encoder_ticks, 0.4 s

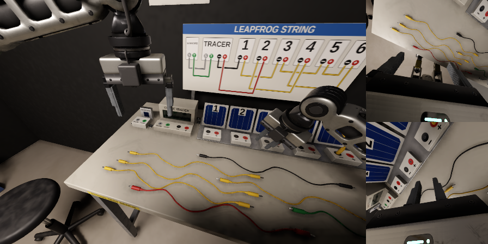R joints 39 58 -27 118 64 -97 93, 448 -290 111, 35 7 -93, -74 -59 -33, 30. L joints 113 30 -85 100 -67 103 -107, 393 93 276, 0 0 -100, 0 -100 0, 110. Torso joints 433. Base. Head 0 37. Camera 127 0 440, 80 0 -60, 0 -100 0
2494,2707,1737,3392,2774,949,3103,30,3338,2392,1084,3185,1289,3216,834,110,433,0,0,2048,2048,2468

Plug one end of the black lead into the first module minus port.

2499,2593,1768,3334,2868,916,3345,36,3338,2392,1084,3184,1289,3216,834,110,433,0,0,2048,2048,2468
